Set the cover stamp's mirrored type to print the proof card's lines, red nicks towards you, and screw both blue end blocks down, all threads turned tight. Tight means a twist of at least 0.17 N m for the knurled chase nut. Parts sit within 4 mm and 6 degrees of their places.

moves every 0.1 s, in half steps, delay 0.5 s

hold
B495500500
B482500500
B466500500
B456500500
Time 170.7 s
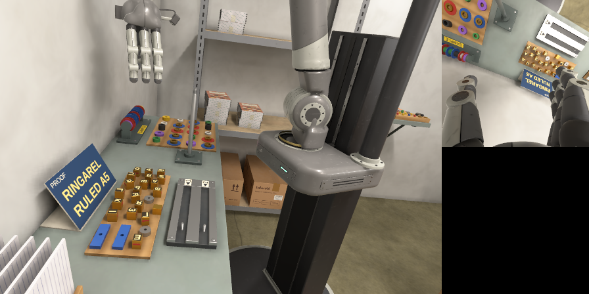C523 R448529451500600500539500408152t500408676i530590678m500590678r470590678e546448451

B455500500
B462500500
B477500500
hold
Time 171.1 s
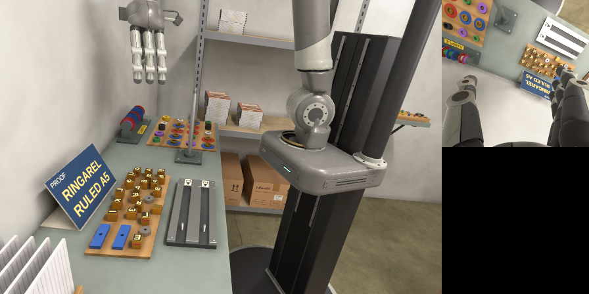C523 R452529453501600500539500408152t500408676i530590678m500590678r470590678e549448452

hold
hold
hold
hold
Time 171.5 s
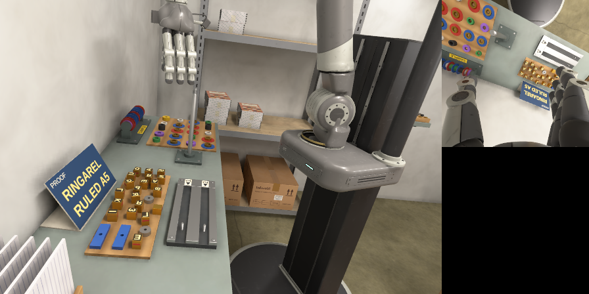C523 R470528460500600500539500408152t500408676i530590678m500590678r470590678e566448459

hold
hold
hold
Ri500502499r500502499
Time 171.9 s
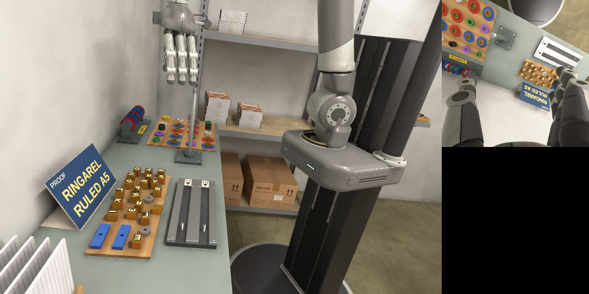C523 R470529460500600500539500408152t500408676i530590678m500590678r470590678e568448460

Ri500509496r500509496
Ri500517491r500517491
Ri500522488r500522488
Ri500519488r500519488
Ri500516489r500516489
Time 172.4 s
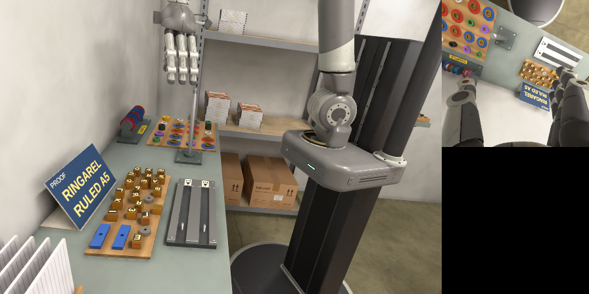C523 R470529460500600500539500408152t500408676i530590678m500590678r470590678e568448460

Ri500512491r500512491
hold
hold
R500508488
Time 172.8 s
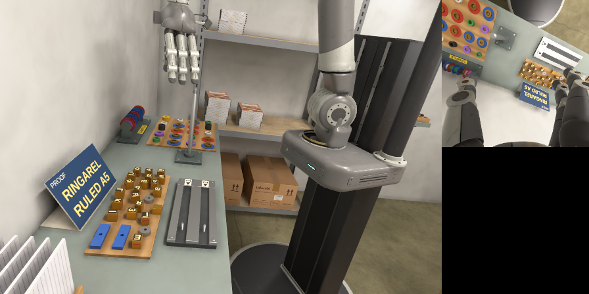C523 R470529460500600500539500408152t500408676i530606670m500590678r470606670e568448460

R498518471
R494534444i500502498r500502498
R493548424
R493554414
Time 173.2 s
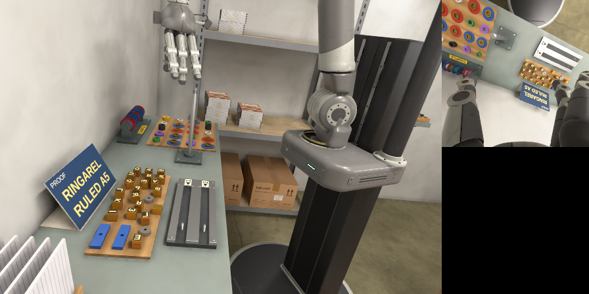C523 R470529460500600500539500408152t500407676i530623658m500590678r470623658e568448460

R494558410
R492558410
R492558408
R494558408
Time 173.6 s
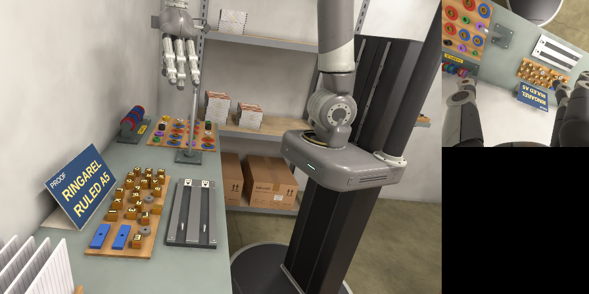C523 R469533454500600500539500408152t500407676i530623658m500590678r470623658e566449459

R494558410
R493554414
R492550420
R495538441
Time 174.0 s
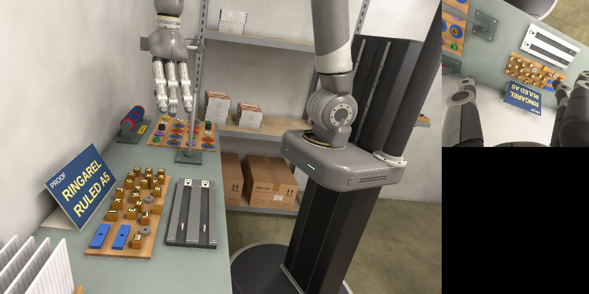C523 R467546434500600500539500408152t500407676i530623659m500590678r470623659e560451455

R498524463
R498508486
hold
hold
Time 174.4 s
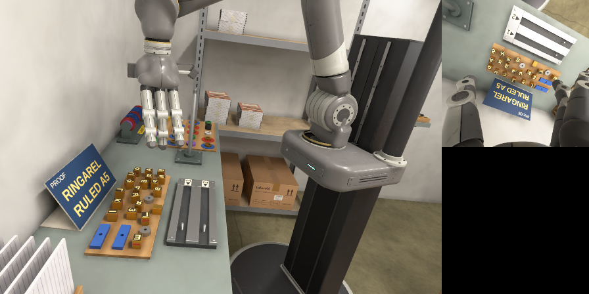C523 R466559414501600501538500408152t500407676i530623659m500590678r470623659e551455448

R500500500
R500502500t500504500i500502498m500496500r500502498
R500512498500502500500t500512500m500488500
R498522498500504500500m500489500
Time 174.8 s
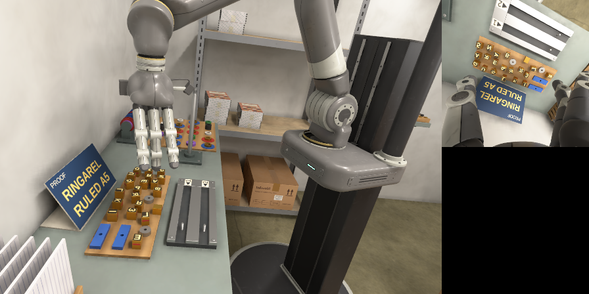C523 R465565404500600500539500408152t500407676i530623659m500590678r470623659e547458445

R498526498500506500500t500510499m500490499
R500526498498506500500t500508499m500490499
R501526496498506500500t500507500m500489500
R501526496500506500500t500507500m500488500
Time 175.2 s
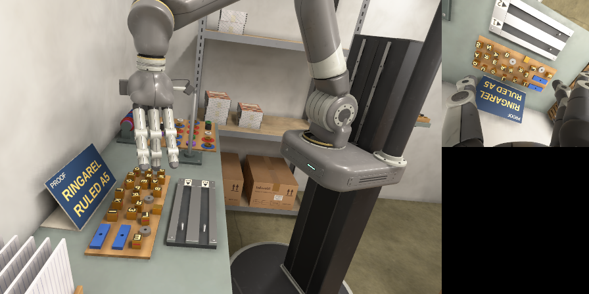C523 R465565404500600500539500408152t500409676i530623659m500589678r470623659e547458445

R499524494500510500500t500507500m500488500
R499522492498512500500t500507500m500488500
R497522491498514500500t500508500m500488500
R500522490498514500500t500508499m500488500
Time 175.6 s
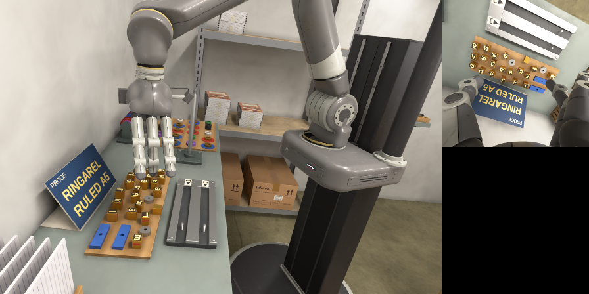C523 R465570403500600500535500406128t500422676i530622659m500573678r470622659e545459444

R500522490498514502500t500509500m500488500
R499522492498514502500t500509500m500488500
R499522492498514500500t500510500m500488500
R499522492500514500500t500510500m500488500
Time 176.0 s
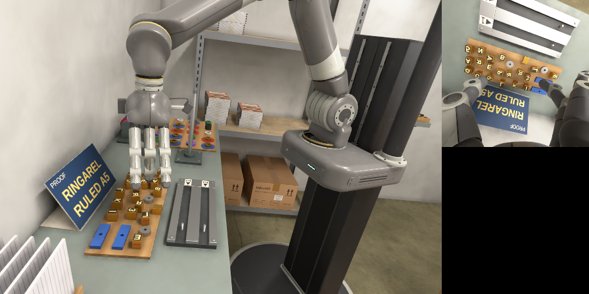C523 R465576402500600499528499404105t500430676i530622659m500559678r470622659e542461442

R499520492500514500500t500510500m500488500
R499520492498512500500t500511500m500488500
R499522492498510500500t500512500m500495500
R501522492498510500500t500512500m500495500
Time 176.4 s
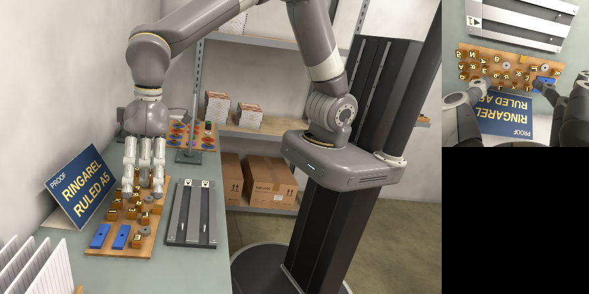C523 R465581400500600498517498401082t500439676i530622659m500544678r470622659e541462441

R501522494498508502500t500512500m500496500
R500522498500506502500t500512500
R500522498500504500500t500513500
R499520496500504500500t500504499i500502498m500494499r500502498
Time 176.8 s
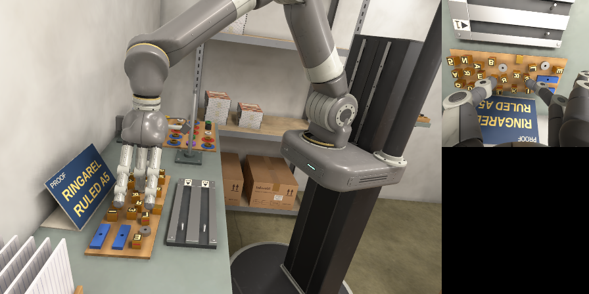C523 R464586398500600497506497400056t500451676i530622659m500530678r470622659e538464439

R498514498t500509497i500499501m500484495r500499501
R500508500t500503499i500503497m500498499r500503497
Rt500503500m500506501
hold
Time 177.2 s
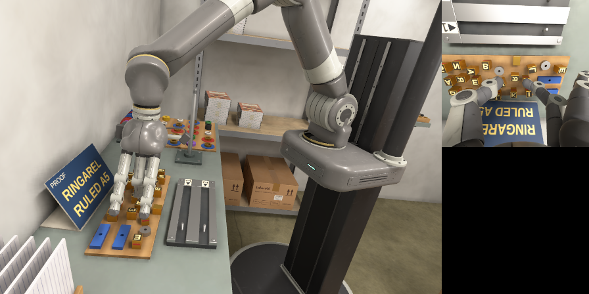C523 R464591397500600496500496400037t500464676i530622659m500524678r470622659e537466437

R500500500t500500501i500504496r500504496
Rm500502501
Ri500505496r500505496
Ri500503497r500503497
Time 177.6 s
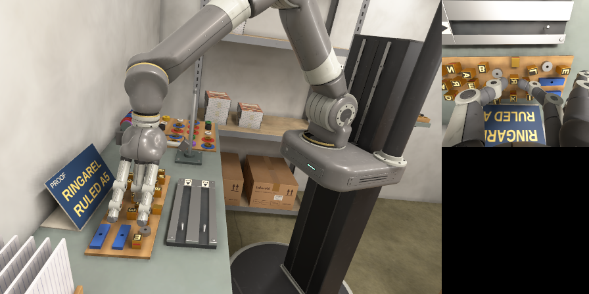C523 R464594396500600496498496400017t500473675i530621660m500514675r470621660e535467436

hold
hold
R500516500
R500528500500498500500
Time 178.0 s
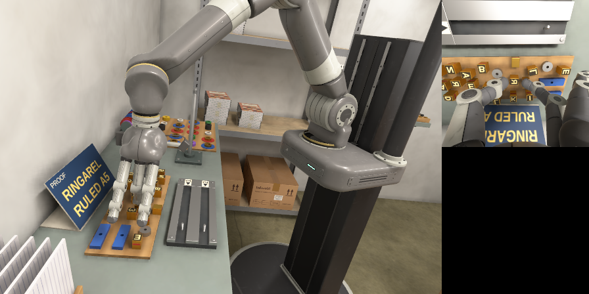C523 R464594396499600496498496400027t500474676i530622660m500524678r470622660e535467436

R500524500
R500512500
R494508501
R488506500t500504500m500496500
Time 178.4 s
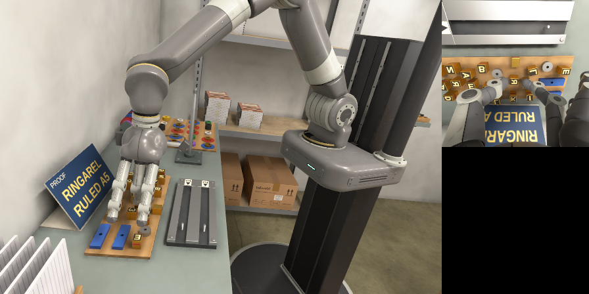C523 R464594396499600496498496400027t500474676i530624657m500524678r470624657e535467436

R490504500t500505500m500495500
R496502499t500505500m500495500
Rt500501500m500498500
Rt500504498i500497502m500492497r500497502
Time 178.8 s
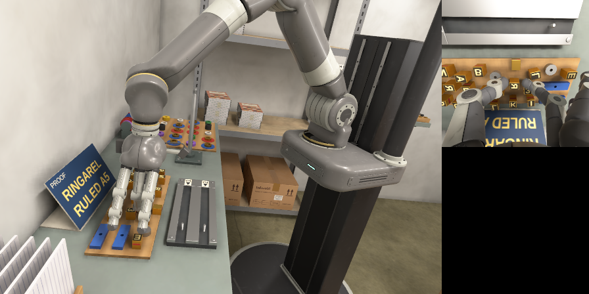C523 R464599396500600496499496400027t500474676i530624657m500524678r470624657e533469436

R500498500t500508497i500493506m500487495r500493506
R500494500t500510496i500492506m500484493r500492506
R500474500i500492506r500492506
R502456502498504500500t500511497i500492506m500484494r500492506
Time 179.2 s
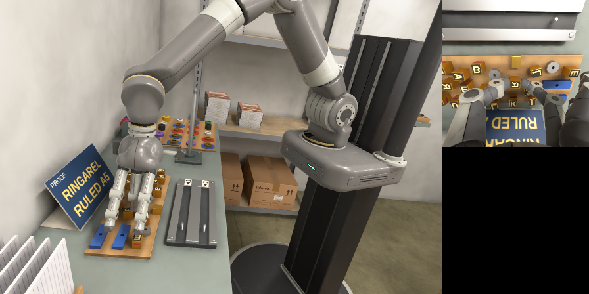C523 R462600396500600496499496400019t500477676i530624657m500520678r470624657e532470435

R514458512498520500500i500492505r500492505
R528472529496542499500t500512496i500492505m500482493r500492505
R544486543494568501500i500492505r500492505
R556494557493588503500t500511496i500492504m500482493r500492504
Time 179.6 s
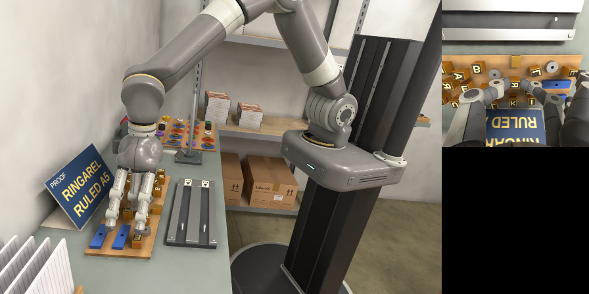C523 R462599396500600496499496400017t500478675i530617663m500518677r470617663e532470435

R562498560493596503500i500492504r500492504
R562500558495594503500i500493504m500483493r500493504
R556500555497588504500
R553498551497580506500i500495503r500495503
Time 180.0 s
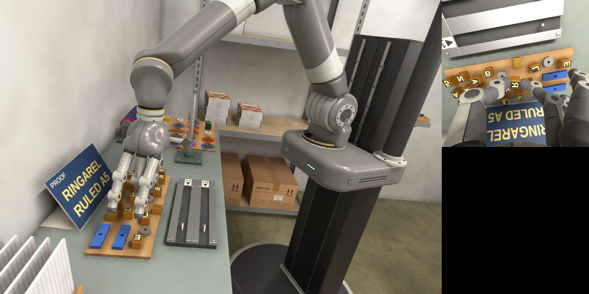C523 R467591400498600494476494403016t500479675i530608669m500518678r470608669e538464438

R548502544497572506500
R539510536499560504500
R525518524502542502500
R511522510502518500500
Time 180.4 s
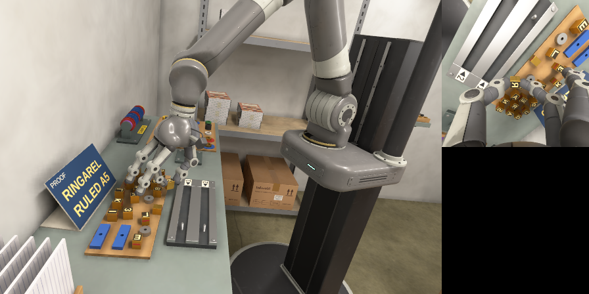C523 R480591414490599493418488444016t500479675i530599674m500518678r470599674e553455441

R504520503
R500512500
R500504500500500500500
hold
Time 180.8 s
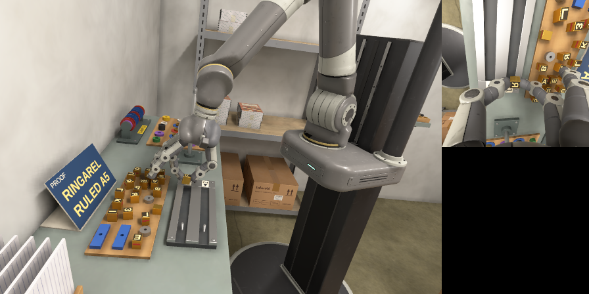C523 R489592423483599498402483492016t500479675i530595676m500518678r470595676e564451443

hold
R498504500
R500508500
R502506500
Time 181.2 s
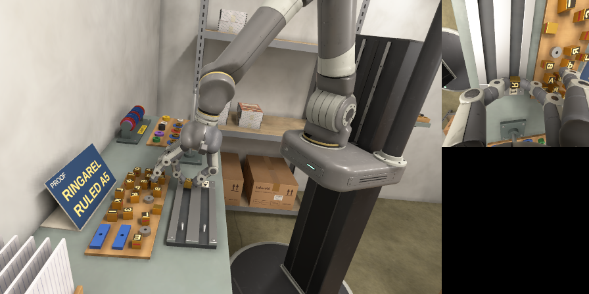C523 R490596423483599500401483496016t500479675i530595676m500518678r470595676e562452441

R504502501
R504502503
R500504502
hold
R500500502
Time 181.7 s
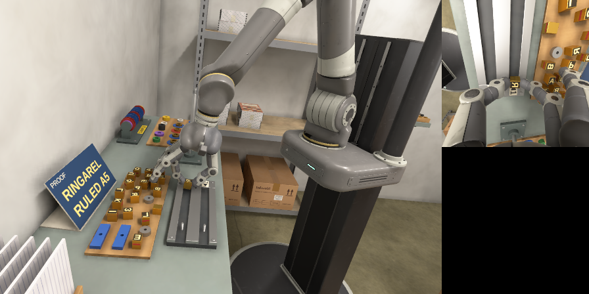C523 R490597423483599500401483496016t500479675i530595676m500518678r470595676e562452440

hold
hold
hold
Rt500505498m500491497
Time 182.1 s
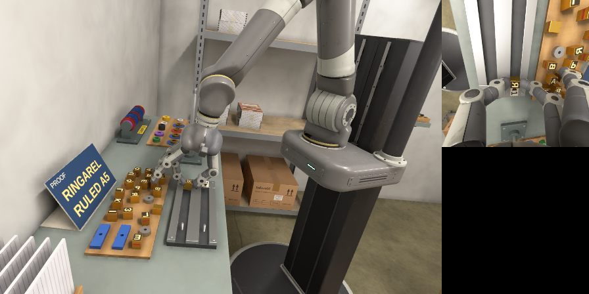C523 R490598424483599500401483496016t500479675i530595676m500518678r470595676e561452440

Rt500499500m500499500
R500498502t500498500m500501500
R500496502t500498500m500503500
R500486500t500498500
R500476500500502500500
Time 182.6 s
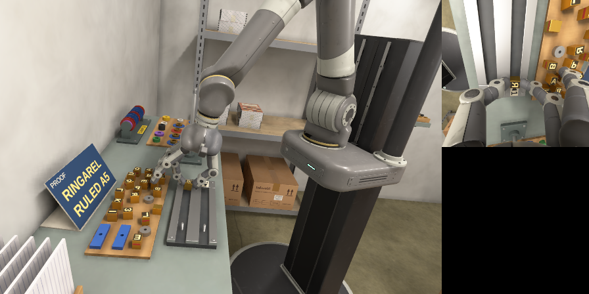C523 R490598424483599500401483496016t500479675i530595676m500518678r470595676e561452440

R494472497500514500500i500514493m500502500r500514493
R487476492500530498500t500499500i500517491r500517491
R474488484501556496500i500520487r500520487
R465498480499580496500i500515490m500501500r500515490
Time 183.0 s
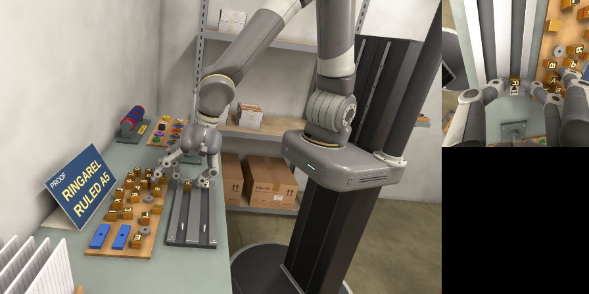C523 R490597424483599500401483496021t500476676i530595676m500521678r470595676e561452441

R461500478499594496500i500512490r500512490e474528433
R459500476498598498500i500508494r500508494
R459500476498598498500i500505496r500505496
R459500477496598497500
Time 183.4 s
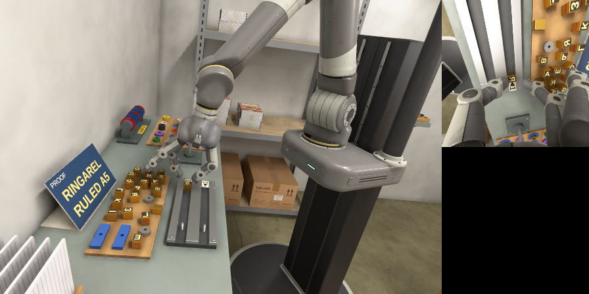C523 R488592423484599502402484513025t500475676i530608669m500523678r470608669e564451441

R459500477496596499500
R459500479496596499500
R459502477496598501500
R459502479496598501500
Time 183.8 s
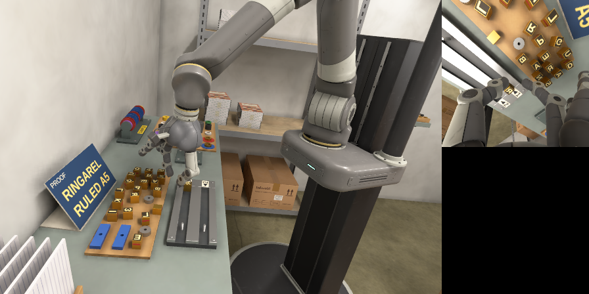C523 R480592418492599510436487575026t500474676i530623658m500523678r470623658e559457428

R459500479496596501500
R459500479495596503500
R463500480497594504500
R467500481497586504500
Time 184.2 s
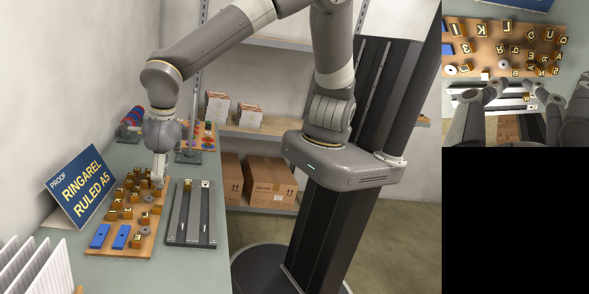C523 R470592413501600510506490599026t500474676i530625657m500524678r470625657e552466416

R474508486497564504500
R483516493499540504500
R492512497500520502500
R498506498
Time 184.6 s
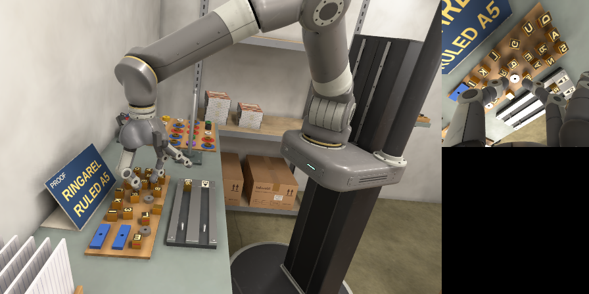C523 R461592408505600504573493568026t500474676i530625657m500524678r470625657e546476406

hold
hold
hold
R500512500
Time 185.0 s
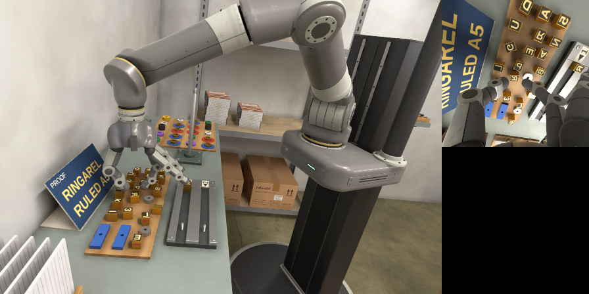C523 R456594405504600501595496530026t500474676i530625657m500524678r470625657e543483400

R500524500
R500524500
R500518500t500504500m500496500
R500512502t500505500m500495500
R500506502t500505500m500495500
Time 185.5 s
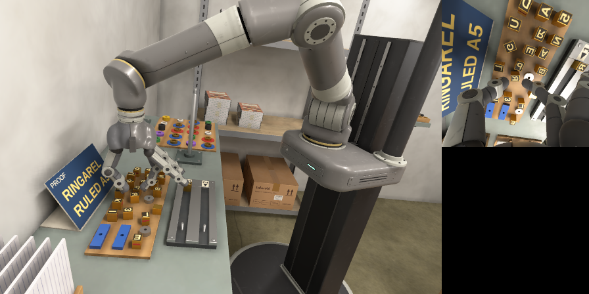C523 R456594405504600501595496530026t500474676i530625657m500524678r470625657e543484400

Rt500502499m500496498
Rt500506498i500497503m500489496r500497503
R500498500t500510496i500492506m500483493r500492506
R500492500t500511495i500491508m500483493r500491508
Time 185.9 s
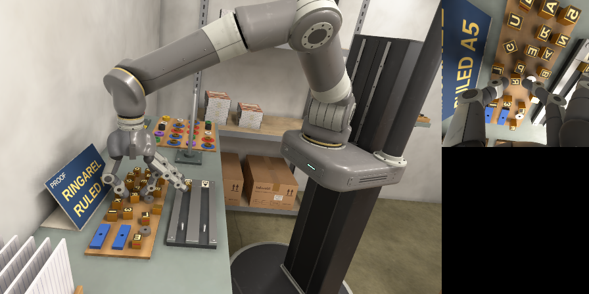C523 R456599405504600501595496530024t500475676i530625657m500523678r470625657e542486399

R500474500t500512495i500492506m500482493r500492506
R502458500500496500500t500512496i500492506r500492506
R508458503500484500500i500492505r500492505
R517470507500470502500i500492505r500492505
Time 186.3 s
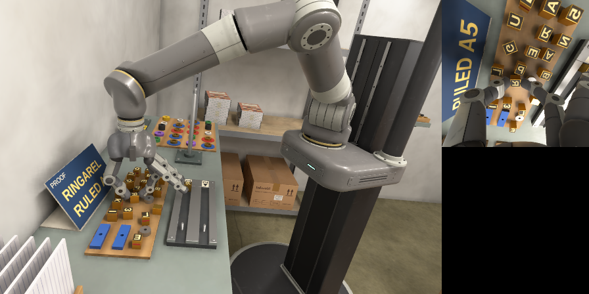C523 R456600405504600501595496530018t500478676i530624658m500520678r470624658e541486399

R532486513498444502500i500492505r500492505
R546496519498420502500i500492505r500492505
R551498522497408504500i500493504r500493504
R555498523495404503500
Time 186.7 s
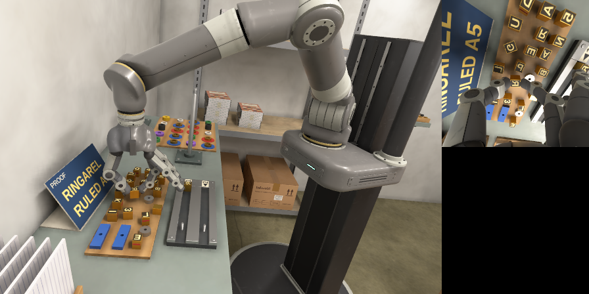C523 R456595405504600501595496531016t500479675i530613666m500519677r470613666e543484400

R555498523496402501500
R553500524496402499500
R553500524496404499500i500498501r500498501
R555498525496404499500
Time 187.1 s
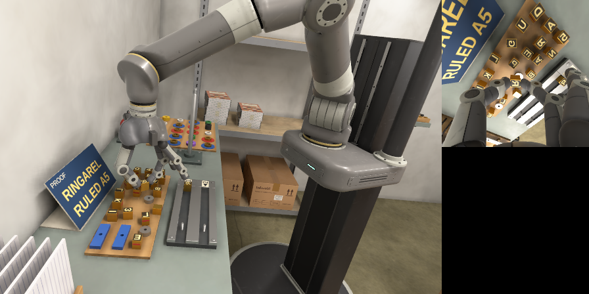C523 R463591408502600501574498567016t500479675i530603673m500519677r470603673e548474407

R555498523496402497500
R553498522497402495500
R551500522497402495500
R553500524497402495500
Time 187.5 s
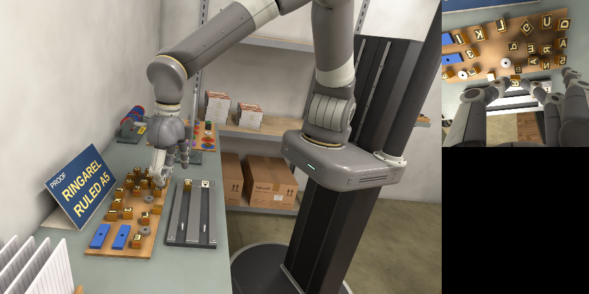C523 R475591413500600498507502600016t500479675i530599675m500519677r470599675e554462420

R551500522499406494500
R546500519499412494500
R534506513499434496500
R523514510501460496500
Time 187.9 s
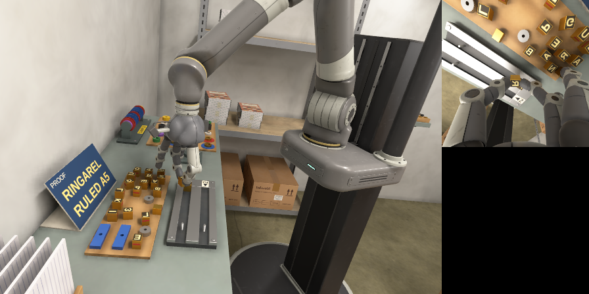C523 R487591418503600496437505577016t500479675i530598675m500519677r470598675e558456433

R510520504500482498500
R502522500500496498500
R500514500
R500506500
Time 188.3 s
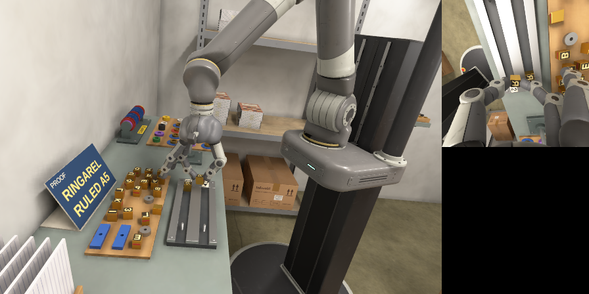C523 R499591423508600499402508515016t500479675i530598675m500519677r470598675e561452440

hold
hold
hold
R500504502
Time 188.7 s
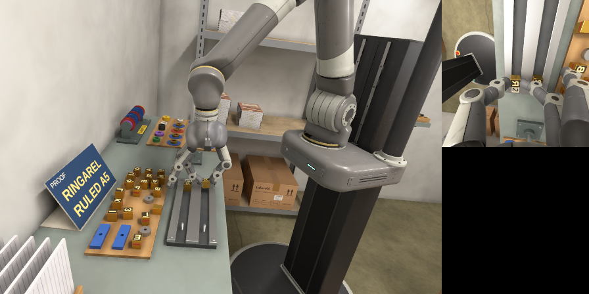C523 R502595424510599501401510496016t500479675i530598675m500519677r470598675e559453440

R500508502
R498506502
R496502501
R498502502
R500504502
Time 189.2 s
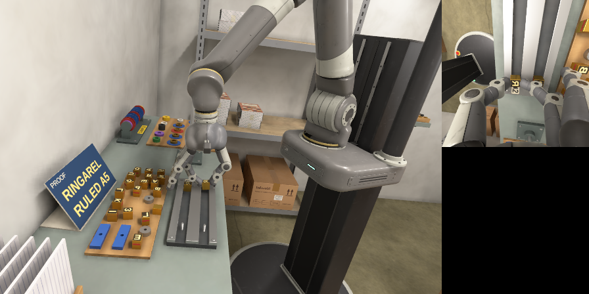C523 R502596424510599501401510497016t500479675i530598675m500519677r470598675e559453440

R502506502
hold
hold
R500500500
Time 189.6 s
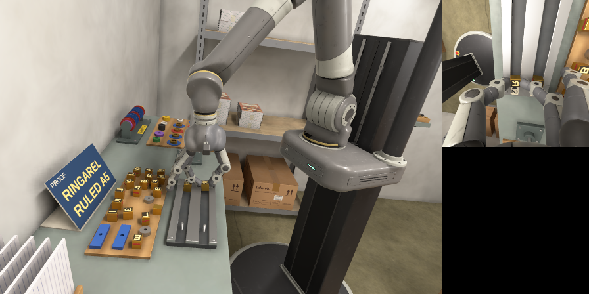C523 R501597425510599501401510497016t500479675i530598675m500519677r470598675e558454439

hold
hold
Rt500509497i500499500m500487495
R500500502t500503499m500495499
